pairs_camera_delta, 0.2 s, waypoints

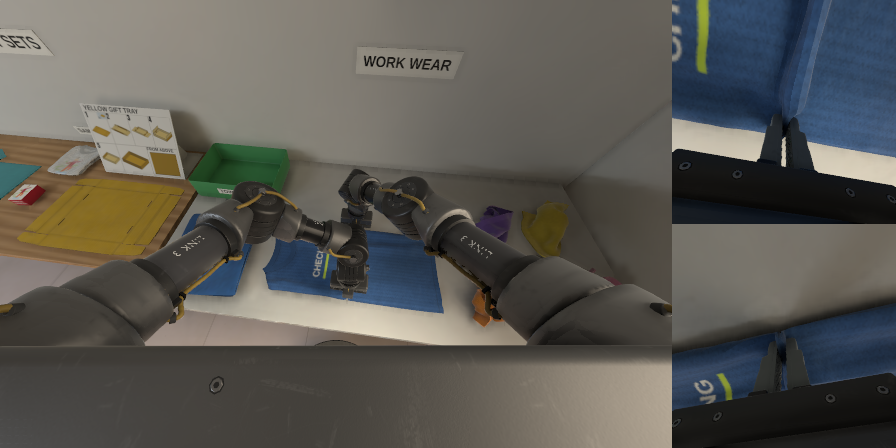R 74 32 895, 0 56 83, 99 11 -7, 8. L 41 229 760, 1 56 83, 99 11 -8, 6. Base. Head 0 56. Camera 784, 0 -56 -83

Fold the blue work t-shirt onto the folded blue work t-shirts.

R: position x=-1 y=-11 z=-15 grip=-2 | L: position x=+0 y=-10 z=-15 rotation rx=-0.1 ry=-0.2 rz=+0.0 grip=-6 | base forward=+0 left=+0 turn_left=+0.0
